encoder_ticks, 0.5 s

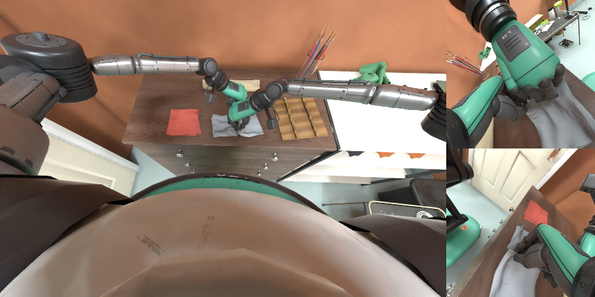R joints 74 38 -104 99 96 -39 -43, 381 -19 200, 1 -4 -100, -7 100 -4, 0, tips 15 35 126, 21 50 125, 4 49 127, -13 48 122, -28 49 109. L joints 75 27 -103 78 113 -37 -53, 464 -11 200, -1 -4 -100, -7 100 -4, 0, tips 14 -35 125, 21 -50 125, 3 -51 125, -13 -47 122, -28 -49 109. Torso joints 356. Base. Head 6 66. Camera 72 6 720, 38 4 -92, 10 -99 0
2895,2480,861,3172,3139,1602,1555,0,15,35,126,21,50,125,4,49,127,-13,48,122,-28,49,109,2899,2361,874,2938,3329,1628,1447,0,14,-35,125,21,-50,125,3,-51,125,-13,-47,122,-28,-49,109,356,0,0,2048,2113,2797

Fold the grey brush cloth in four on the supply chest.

2909,2485,867,3184,3141,1584,1569,0,16,51,121,20,42,123,5,44,124,-13,48,122,-28,50,109,2910,2373,878,2958,3324,1625,1459,0,16,-48,121,21,-45,123,4,-48,124,-13,-47,122,-28,-48,109,356,0,0,2048,2113,2797
